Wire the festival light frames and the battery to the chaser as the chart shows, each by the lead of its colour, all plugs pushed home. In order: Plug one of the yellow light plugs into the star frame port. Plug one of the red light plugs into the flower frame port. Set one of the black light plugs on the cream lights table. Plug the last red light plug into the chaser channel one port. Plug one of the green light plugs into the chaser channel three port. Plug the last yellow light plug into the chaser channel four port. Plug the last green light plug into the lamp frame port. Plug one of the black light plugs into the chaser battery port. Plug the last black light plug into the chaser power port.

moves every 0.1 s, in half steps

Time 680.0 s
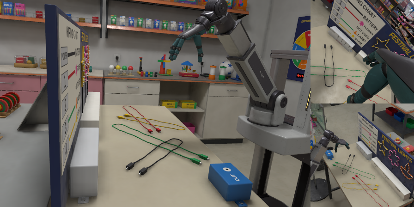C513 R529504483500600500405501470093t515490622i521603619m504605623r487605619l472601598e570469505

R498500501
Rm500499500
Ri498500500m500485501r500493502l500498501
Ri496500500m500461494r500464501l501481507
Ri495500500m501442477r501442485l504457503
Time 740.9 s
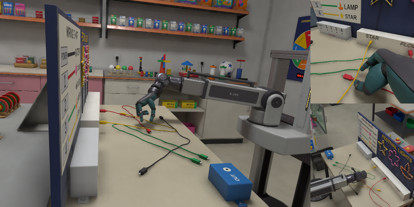C513 R493575505520582447406500465013t515525622i515570623m506536587r491531578l482532570e532538546

hold
hold
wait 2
R500502500
hold
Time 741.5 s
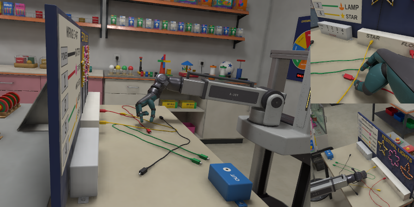C513 R494576505521582446407500464013t515525622i515570623m506536587r491531578l482532570e532538546

hold
hold
R504510486t500502500i500498500
R509522473
R511530466i500498500
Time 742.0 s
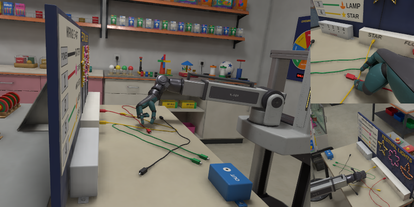C513 R495578502521582446407500464011t515527622i515569623m506536587r491531578l482532570e533540544

R512532468t500502500i500497500
R509530474
R504524486t501507498i501493499m500500499r500499498l501500500
R502512493t500502500i500498500m500501500r500500499l500500501
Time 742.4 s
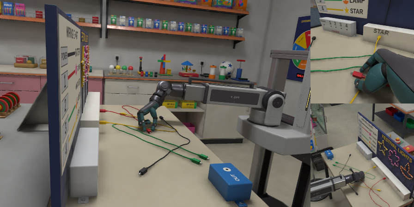C513 R497584497521582446407500464006t516529622i515565623m506536586r491531578l482532570e535545540

Rt499503499i500497499m499500500
Rt499507498i501493499m500499497r500499497l501500498
Rt499507498i501492499m500498496r500499496l502499496
R498504499t500511497i502490498m501498496r500499496
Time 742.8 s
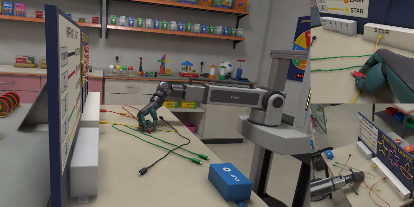C513 R497584497521582446407500464000t517534621i516560622m506535584r491531576l482532568e536545539

R498502501t500510496i502490497m500498496r500499496l502499496
R498494501t500515496i502487496m500498496r500499496l501499496
R497484503m500499496r500499496
R497470505t500509498i501491498m500499496r500499496l501500496
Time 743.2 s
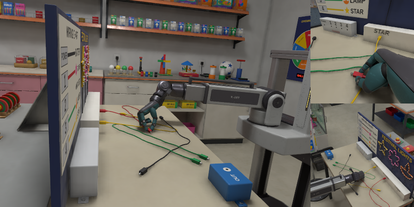C513 R497583497521582446407500464000t516535621i516559622m506533580r492530572l483530563e536544540

R497464505t500505499i501495499m500499496r500499496
R497468505i501494499m500499496r500499496
R497478503r500500496l500501499
R499488502m500500498
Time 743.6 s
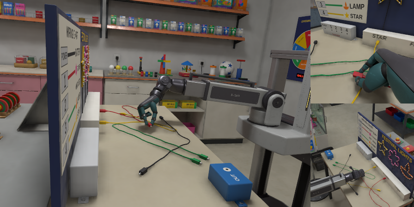C513 R497577498521582446407500464000t516534622i516559622m506532575r492529569l483530560e535539540

R498496501
hold
hold
B500501500
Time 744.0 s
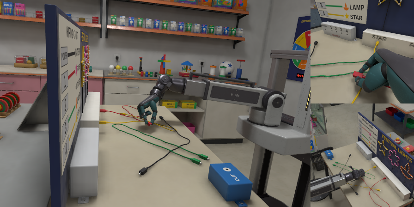C513 R496576498521582446407500464000t516534622i516559622m506532574r492529567l483531559e535538540

Rt501507498l501500501 B502507500
B506519500
B511533501
B515544501
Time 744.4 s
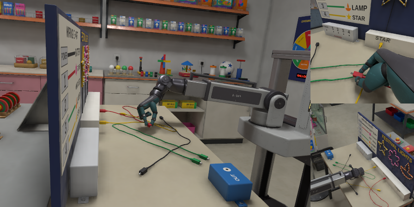C513 R497576490521582446407500464000t516534622i516559622m506532574r492529567l483531559e535538532

B518552501
B519557500
B519558500
B518555501
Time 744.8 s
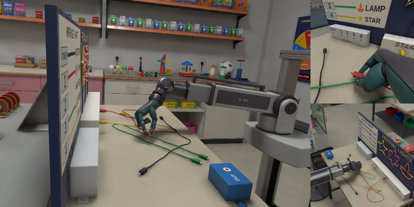C513 R496576465521582446407500464000t516534622i516559622m506532574r492529567l483531559e535538508

B516549501
B513540501
B509528500
B505514500
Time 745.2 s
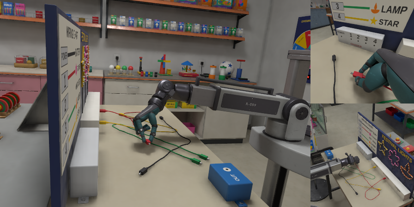C513 R496576446521582447407500464000t516534622i516559622m506532574r492529567l483531559e535538490

Rt501508497i500496499
hold
hold
hold
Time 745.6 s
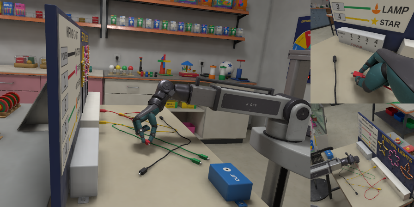C513 R496576446521582446407500464000t517535621i516560622m506532574r492529567l483531559e535538488

hold
hold
R495486489502512499500
R491470476501528498500
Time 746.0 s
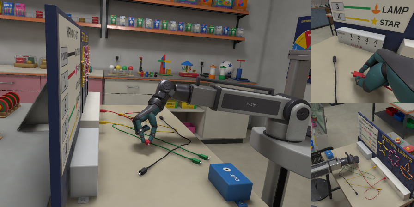C513 R496576446521582446406500465000t517535621i516560622m506532574r492529567l483531559e535537487

R487460462503544497500i501494499
R484458452505558495500t501509497i501492498m500500499r500500497
R482466443505568495500t502510496i502491497m500500498l500500499
R482478437505574495500t502512496i502489497m500500497
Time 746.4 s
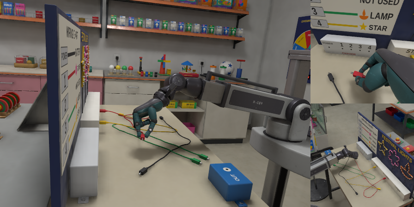C513 R492567435501583445400505505000t517535621i516560622m507532573r492529566l483531559e542530472

R482488437505576496500t502513495i502488497r500500497
R484494436504578499500t502514495i502486496l501500500
R484500436502576501500t501513495i502485496l501500500
R486504435501578504500
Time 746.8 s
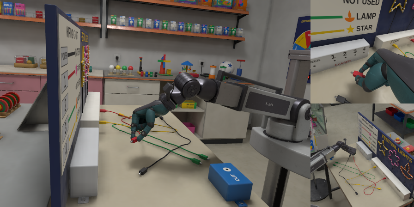C513 R488565424478585452414506551000t517536621i517560622m507532571r492529565l483531557e546527445

R488508437502578506500m500500499
R491512438502578508500
R490516444503572510500
R488522449503564510500
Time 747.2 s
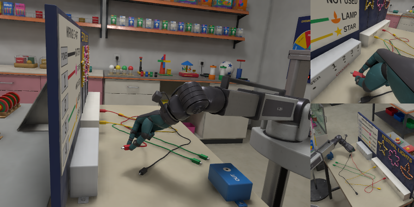C513 R485568411450583476459502591000t517535621i517559622m507532570r492529565l483531557e543530415

R472528460502544506500
R457532473501524502500
R456528485500510500500t501510496i501493498r499500498
R469520492t500506498i500496499m500500501
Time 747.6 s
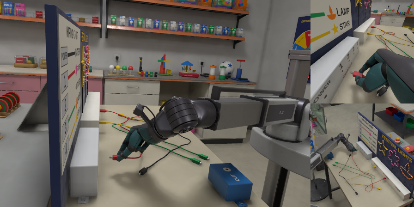C513 R478573405443581488480500598000t517535621i517559622m507532570r492529564l483531557e533536401

R485510498m500500502r499501499l501500502
R494502502500500500500m500500503r500501500
Rl501500503
hold
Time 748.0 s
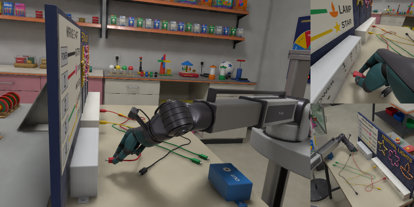C513 R476575405443581488480500598000t517535622i516560622m507532572r492529565l483531558e531537400

hold
hold
hold
hold
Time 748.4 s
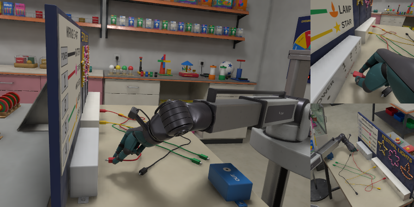C513 R476575405443581488480500598000t517535622i516560622m507532573r492530566l483531559e531537400

hold
hold
hold
hold
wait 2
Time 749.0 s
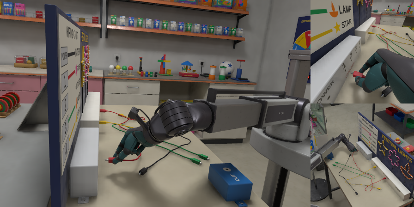C513 R476575405443581488480500598000t517535622i516560622m507532573r492530566l483531559e531537400

hold
hold
hold
hold
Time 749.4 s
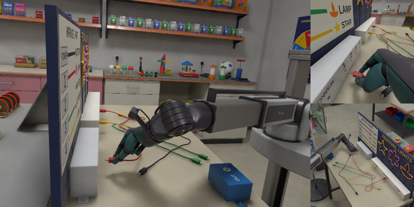C513 R476575405443581488480500598000t517535622i516560622m507532573r492530566l483531559e531537400

hold
hold
hold
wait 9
R485500500
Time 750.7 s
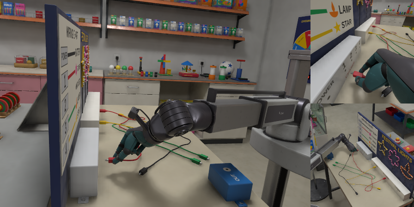C513 R476575405443581488480500598000t517535622i516560622m507532573r492530566l483531559e531537400

R473500501499498498500
R473500501
R484500501
R489500499
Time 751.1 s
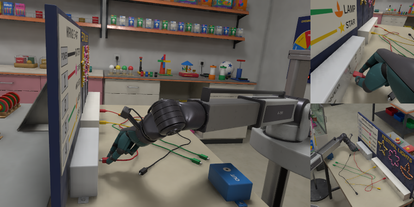C513 R471575404444582488479500598000t517535622i516560622m507532573r492530566l483531559e527537400

R491500498500502500500
R494500500500504500500
R494500500t501508497i501493498
R494500500500502500500t502510497i501491498m500500499r499500498l501500500
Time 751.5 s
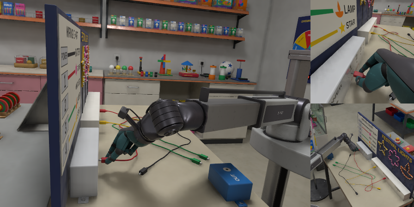C513 R471575404444582489481500598000t516536621i516560622m507532573r492530566l483531559e526537399

Rt503511496i502489497m500500498
Rt503511496i502487497r500500497l500500499
Rt503512495i502485496
Rt503517493i503481494r500500498
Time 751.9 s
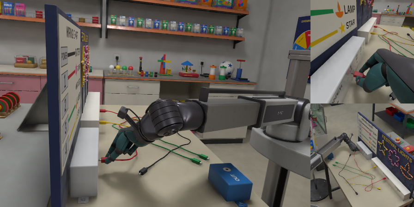C513 R471575404444582489482500598000t516536621i516559622m507532571r492529564l483531557e525537398

R493500498501506496500t505528485i506471487m500500501l501500501
R493500496500512494500t506535479i507464482
R493500496501510496500t507535479i508464481m500500499
R493500498499506498500t507535479i508463480l501500500
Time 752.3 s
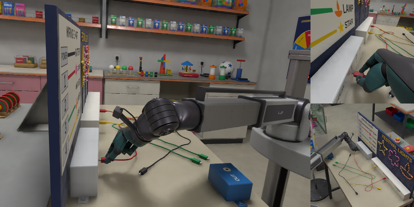C513 R470574403446584493488500599000t516537620i516560622m507532571r492529564l483531557e522536396

R489502497500506500500i508462480
R486502496500510500500
R486504494500510500500
R484504494500510500500
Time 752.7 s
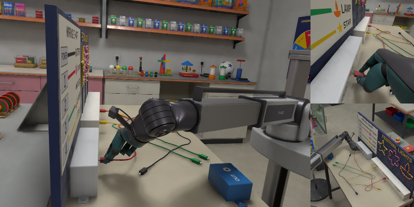C513 R469574402446584497494500600000t515538620i516560622m507532570r492529564l483531557e520536393

R482504495i508462481
R480504495
R483506499498500501500
Rt510532481
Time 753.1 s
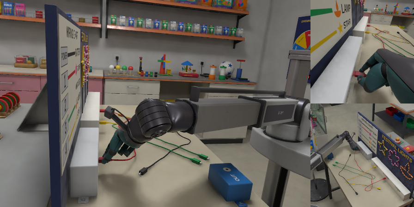C513 R468574402445584498497500600000t513539619i516561622m507532570r492529564l483531557e518536392

R494504500500496500500
R499502502500490500500
R501502504500488500500
R502502506500490500500
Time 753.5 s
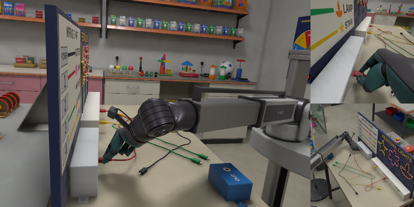C513 R469575403446584495491500600000t515539620i516561622m507532570r492529564l483531557e520536394

R501500504500494500500t509533480i509461479
hold
R499500502
Ri508463481
Rt506527487i506471488
R496500501t502510496i502490497
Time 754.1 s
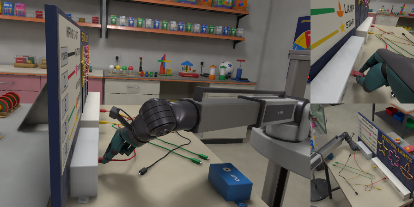C513 R469575403446584494489500599000t516538621i516560622m507532570r492529564l483531557e521536395

Rt500499500i500501500r500500499l500500499
R496500501r500500499l500500499
Rt501499500r500500501l500500501
Rt501499500i499500500r500500501l500500501
Rt501498499i500502500
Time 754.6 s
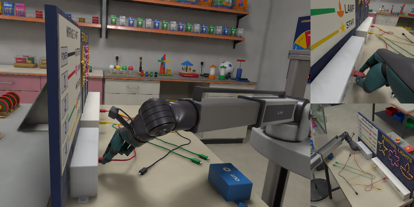C513 R468575403446584494489500599000t516535621i516563622m507532570r492529565l482531557e520536395

Rt500492500i499506501m500500504r500500503l500500502
Rt499490501i499509501m500500507r499500503l501499506
Ri499506500m500502510r499501510l500500506
R502496501i500502500m500501506l500501509
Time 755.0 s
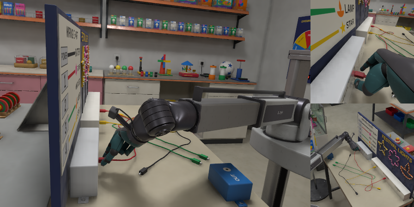C513 R468575403446584494489500599009t516528621i515570623m507532575r492529568l483530560e520536395

R511480503m500501503r499501506l500502507
R524464506m500501503r500501504l500502507
R538458508l500501502
R540460507m500501503l500501502
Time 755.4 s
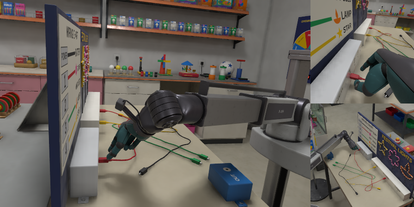C513 R472570403446584494489500599012t515525622i515570623m507534581r491531577l482532569e525530396

R533470507m500501503l500501502
R524482506m500501503
Rm499501503
Rm499501503
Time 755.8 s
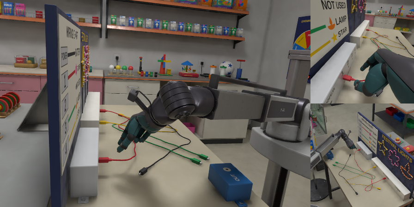C513 R479564404446584494489500599013t515525622i515570623m507535585r492531578l482532570e530527397

hold
Rm500501501
hold
hold
Re502498499
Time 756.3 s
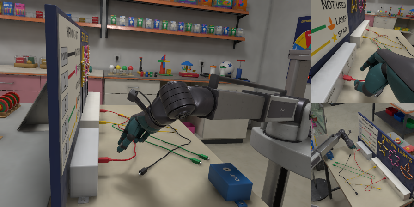C513 R479564404446584494489500599014t515525622i515570623m506536587r492531578l482533570e530527397

hold
Re502498499
Re502498499
Re502496499
